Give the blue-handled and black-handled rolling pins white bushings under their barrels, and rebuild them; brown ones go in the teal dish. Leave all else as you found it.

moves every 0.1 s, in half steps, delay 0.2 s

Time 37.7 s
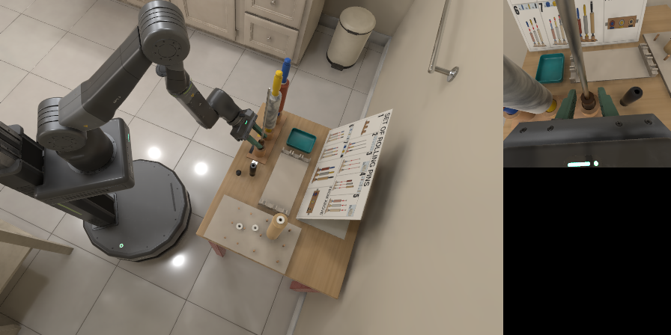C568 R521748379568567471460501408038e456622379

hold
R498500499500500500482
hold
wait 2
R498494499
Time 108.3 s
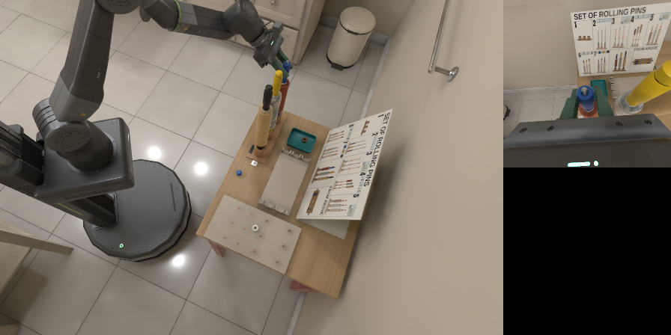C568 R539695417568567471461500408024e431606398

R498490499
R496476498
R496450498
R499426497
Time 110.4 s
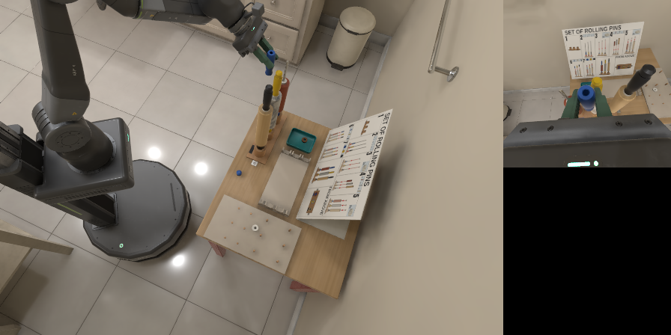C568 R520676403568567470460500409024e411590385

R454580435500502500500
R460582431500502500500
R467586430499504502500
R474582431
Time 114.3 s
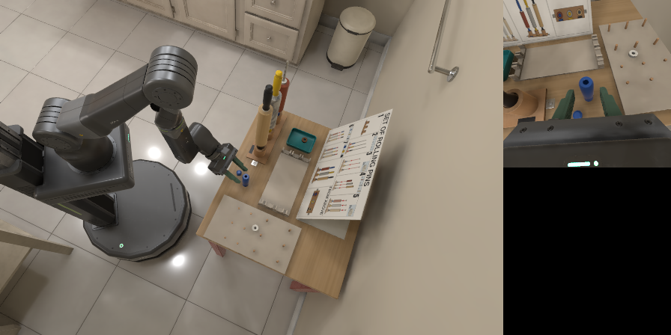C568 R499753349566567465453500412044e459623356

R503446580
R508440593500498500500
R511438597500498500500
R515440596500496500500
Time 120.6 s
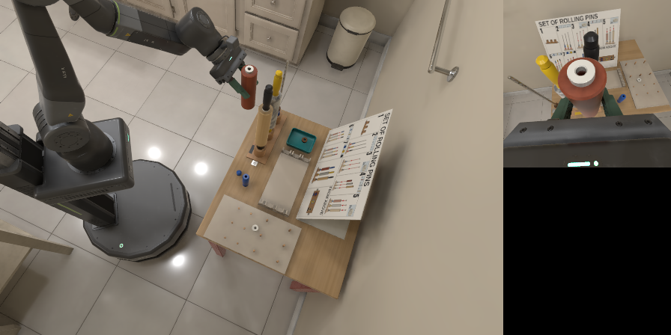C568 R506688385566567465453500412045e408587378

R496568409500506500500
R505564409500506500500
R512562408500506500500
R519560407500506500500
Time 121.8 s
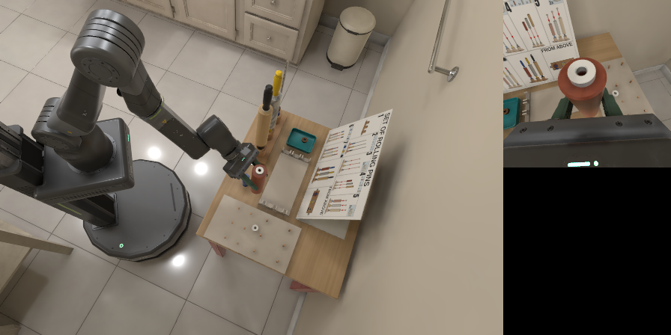C568 R519727325561567458443500418045e443606346

R548542412500504500500
R550542416501504498500
R550540422499504497500
R535536442498504499500
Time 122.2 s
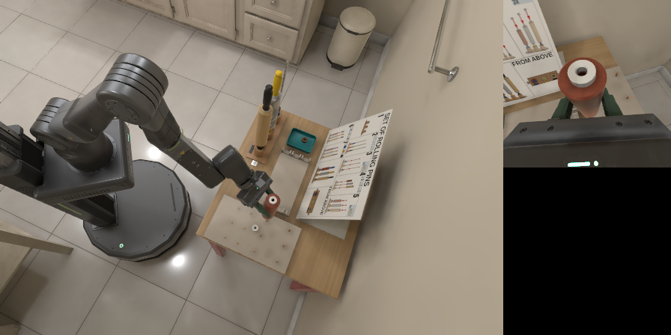C568 R530737306559567456440500420045e451618333

R521534466
R509540487500502500500
R501548498
R498540504
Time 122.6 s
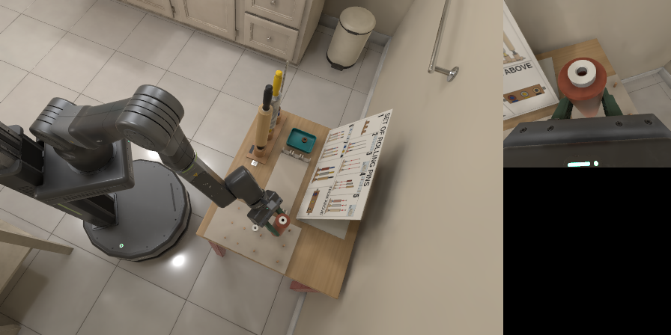C568 R535746296558567454438500422045e456627327

R496524503
R497508501
hold
hold
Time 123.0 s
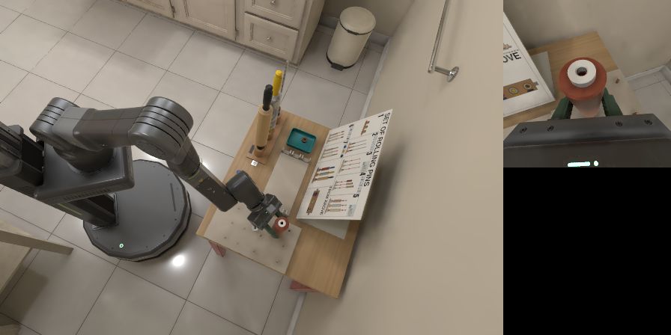C568 R535752296558567454438500422045e459632325

R499498502500500500500
hold
hold
hold
R497496501
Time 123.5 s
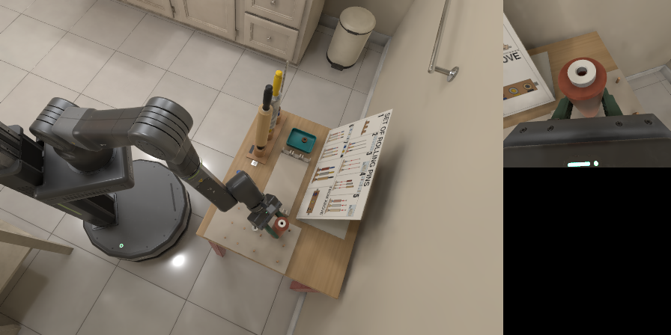C568 R535752296558567454438500422045e459632325

hold
hold
hold
R499498502500500500520
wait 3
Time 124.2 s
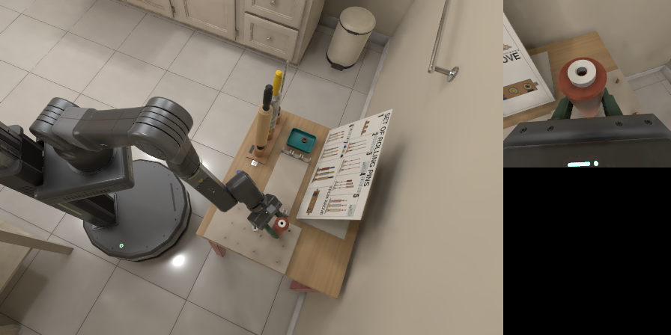C568 R536752296558567454438500422049e459632325

R497498501
hold
R495496502
R487488509
R475476519
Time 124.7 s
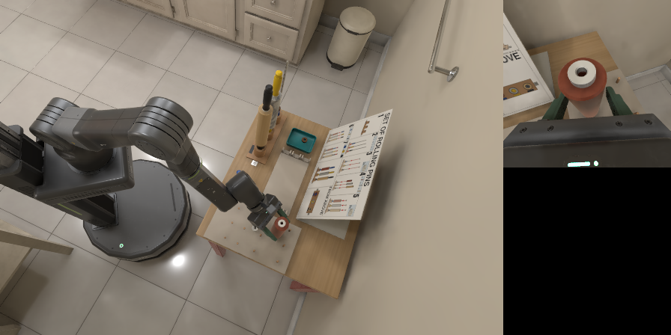C568 R535752296558567454438500422065e459632325

R459456533
R447442545500500500472
R443446552500498500500
R446462560500496500500
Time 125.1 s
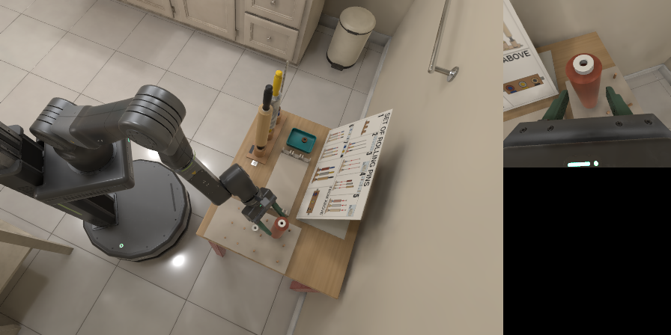C568 R528744303558567454438500422065e454622330

R447476576500496500500
R444486591500496500500
R445490598498494499500
R449494600500494500500
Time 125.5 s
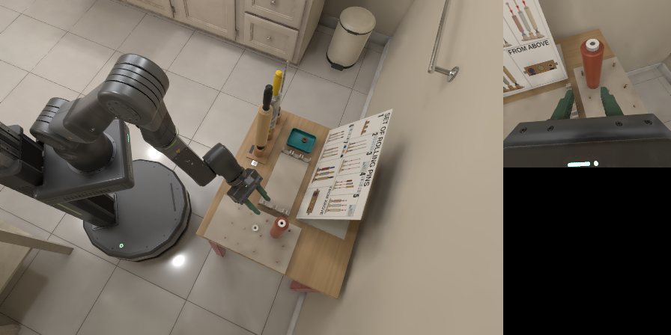C568 R516738319560567456440501420037e449614339

R452496603500494500500
R458496604500494500500
R463496607500496500500
R469496608500496500500
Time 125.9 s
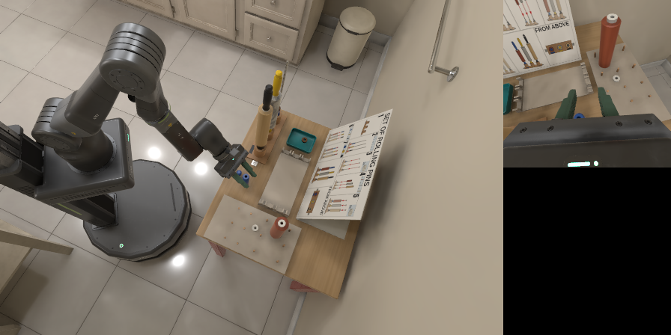C568 R507737341562567459444500417037e448610354

R477496611500494500500
R484496610500492500500
R492498612500492500500
R503498611500494500500
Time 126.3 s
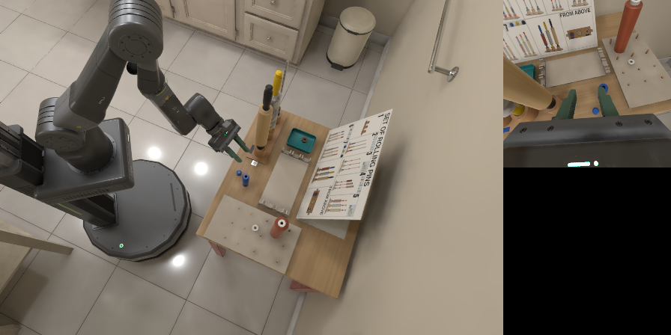C568 R502737365563567461448500415037e446610374

R514498612500494500500
R524498610500492500500
R533498605500492500500
R543500599502492501500
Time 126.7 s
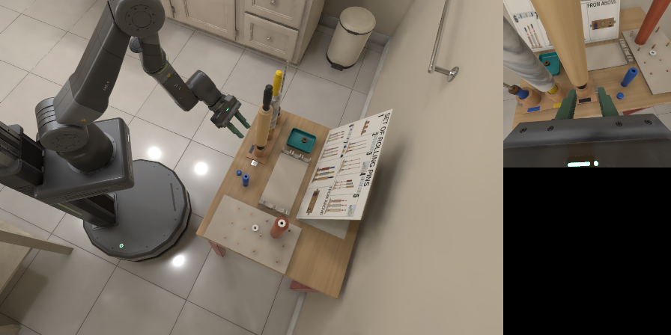C568 R505737389565567464452500412037e443612392

R553502597503494499500
R560502592501494498500
R565502585500492500500
R565504572500492500500
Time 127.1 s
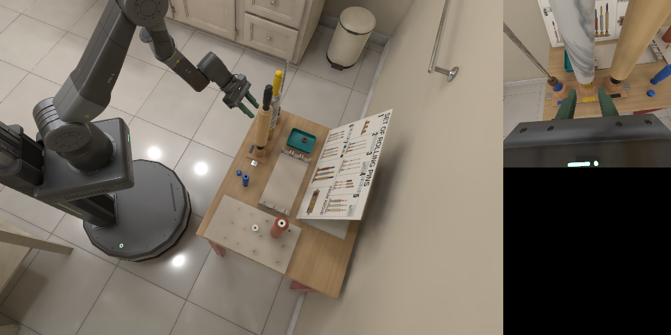C568 R517737410567567468456500410037e442618404

R553510546
R542518518501496498500
R544530497
R546540483
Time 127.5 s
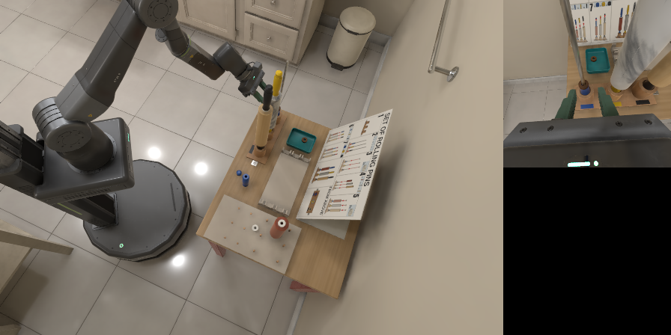C568 R529740421568567470460500408037e446626409

R538536481
R524524487
R511508492
hold
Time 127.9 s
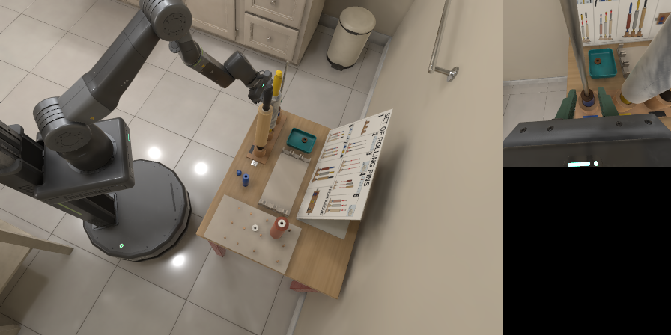C568 R537748418568567471460500408037e453634408

hold
hold
R498500499500500500482
hold
hold
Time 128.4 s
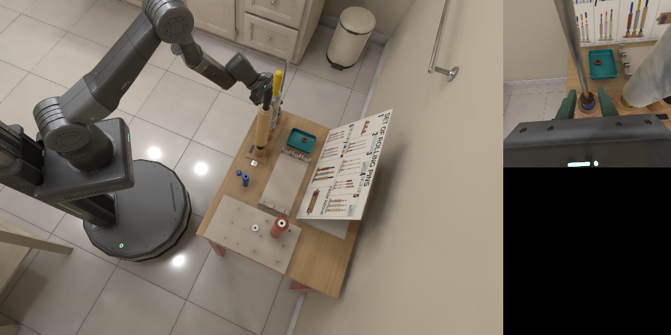C568 R538748418568567471460500408037e453635408

hold
hold
hold
R498494499
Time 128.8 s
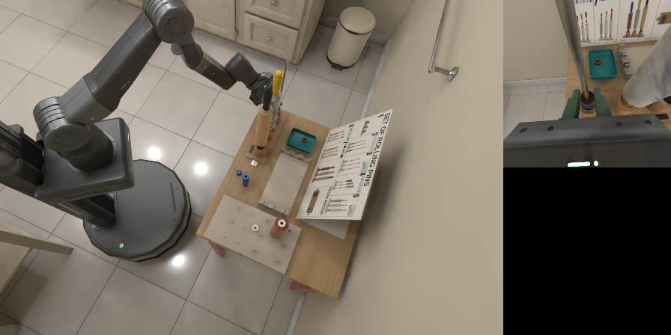C568 R538748418568567471460500408023e453635408

R498482499500500500495
R498466499
R498440499
R499416497
R499400497
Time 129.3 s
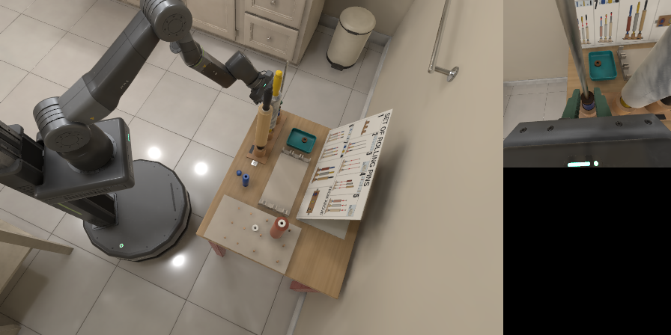C568 R537743418568567471461500408023e450630407

R499396497
R498396499
R498398499
R498396499
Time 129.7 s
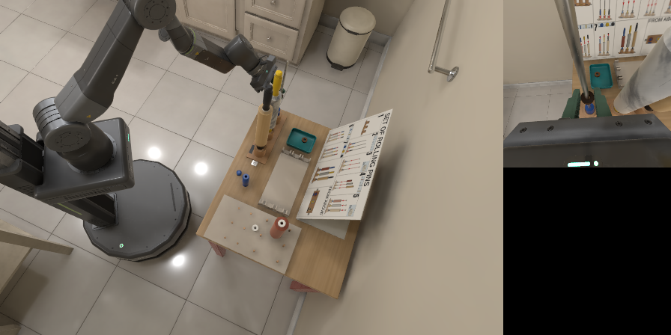C568 R537722418568567471461500408023e441617403

R499396497
R499396497
R501398498
R498402499
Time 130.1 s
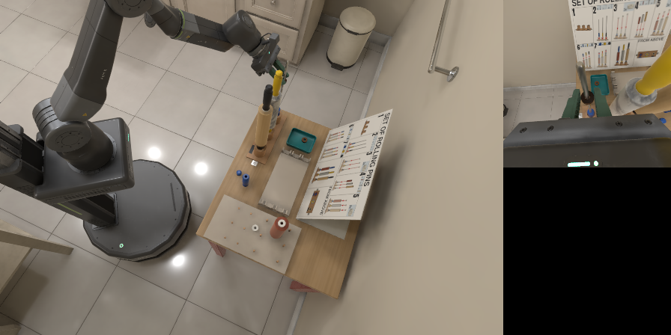C568 R537700418568567471461500408023e432606399

R498412499
R499434497
R499460497
R498482499
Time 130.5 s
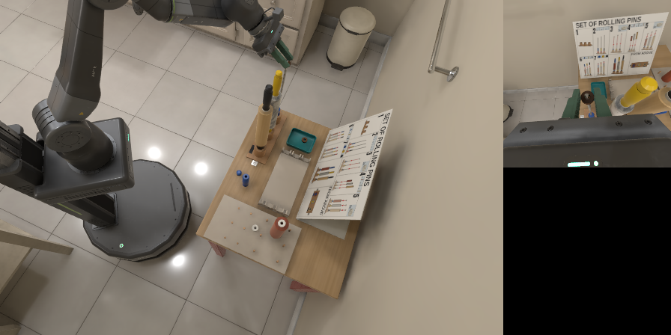C568 R537681418568567471461500408023e425601396

R498492499
hold
hold
R508492488500494496500
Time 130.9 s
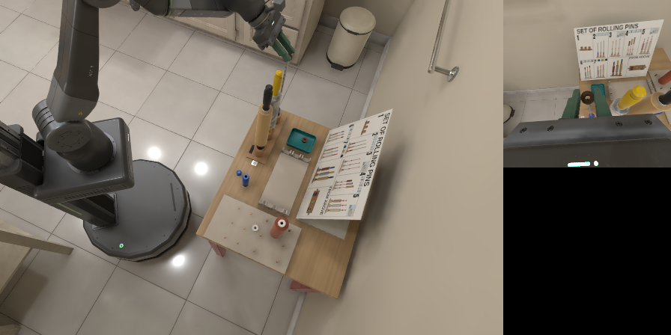C568 R538677418568567471460500408023e425600395

R520484477500486491500
R536470458498474486500
R548460443498462481500
R551458436498456481500
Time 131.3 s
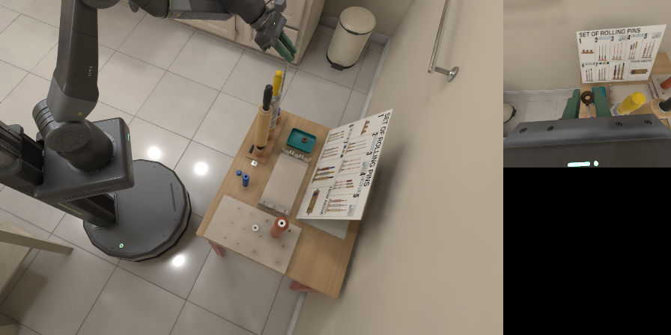C568 R541675415573564476467501406023e425598391

R550460435498456481500
R549464437500456482500
R546468438503456486500
R541476440503458490500
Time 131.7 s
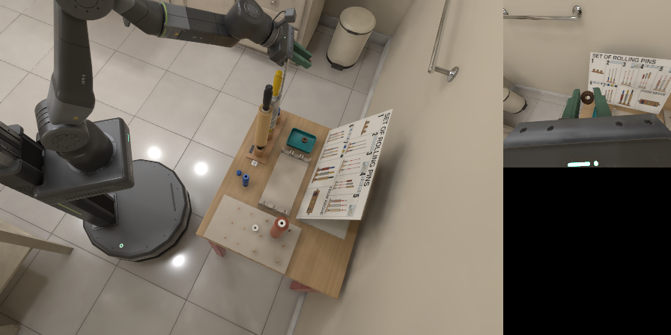C568 R552666401585553499498502400023e425595376

R537486442502458492500
R535502446500458496500
R531524451500456500500
R525554463498454504500
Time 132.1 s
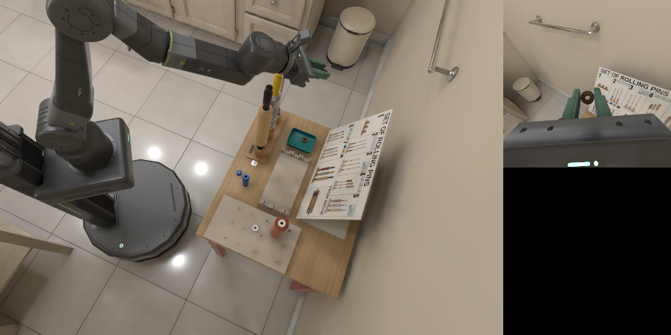C568 R561663389584547527529502404023e432597363

R519584476495454506500
R510608494492458507500
R501622507491462509500
R494624517491468509500
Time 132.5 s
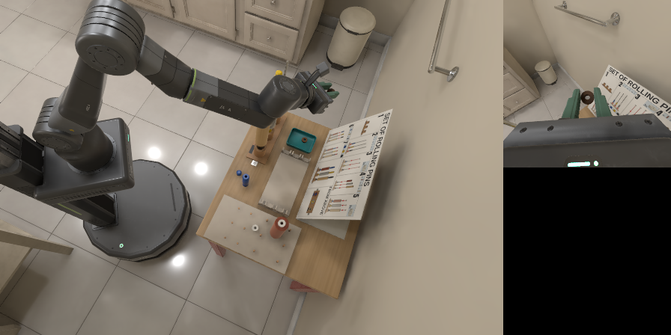C568 R566677381569551551559501419023e446609353

R489624522489472508500
R486624524489476508500
R485624526492480507500
R485624526493482505500
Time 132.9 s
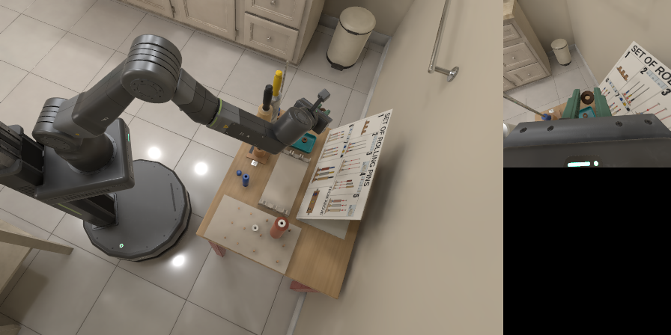C568 R565704385553559561576500435023e459623351

R483622525493482505500
R484622523494484504500
R486622520494488504500
R489618517495490502500
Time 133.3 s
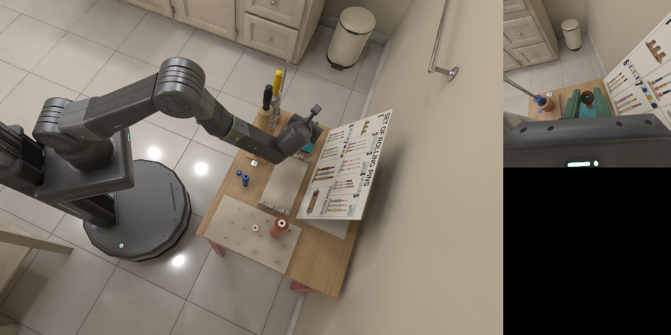C568 R563732390541564565584501446023e469639352

R492606512497492501500
R494578508
R496548505
R497520501
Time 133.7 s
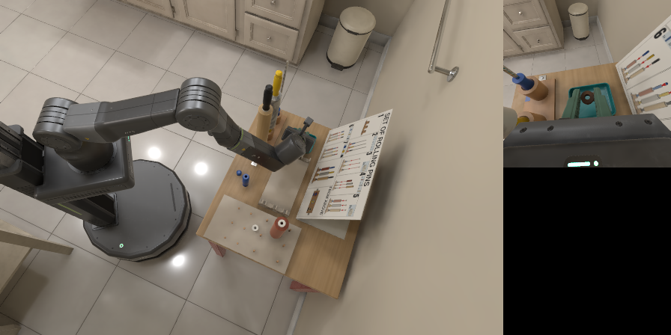C568 R561756393535567566588501453023e475655353

hold
hold
hold
hold
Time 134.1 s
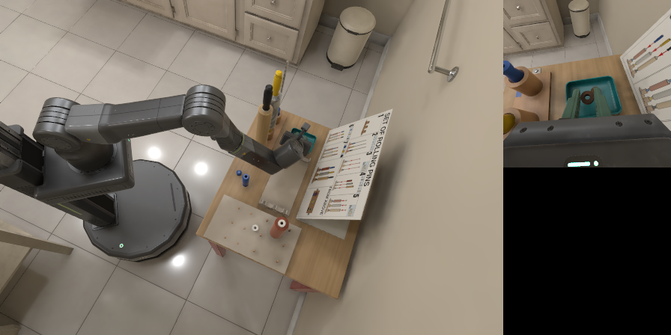C568 R561761393535567566588500452023e476657353

R499498502
R498498504
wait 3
R497506501
R497518501
